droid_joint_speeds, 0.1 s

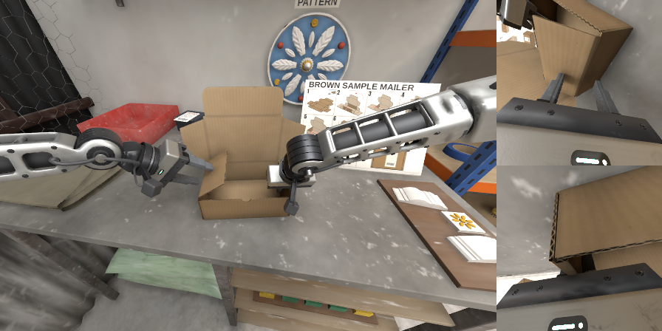R joints 113 28 -123 113 -111 59 -91, 479 -100 23, 47 2 -88, -5 100 -1, 9. L joints 107 63 -114 119 -84 28 -115, 465 127 90, 43 -64 -64, -3 70 -72, 55. Torso joints 308. Base. Head 0 37. Camera 125 0 376, 80 0 -60, 0 -100 0

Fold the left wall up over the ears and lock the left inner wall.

[0.00, 0.00, 0.00, 0.00, 0.00, 0.00, 0.00, 0.94, 0.26, -0.61, -0.08, 0.06, -0.80, 0.79, 0.93, 0.49, 0.000, 0.000, 0.000, 0.00, 0.00, 0.00]
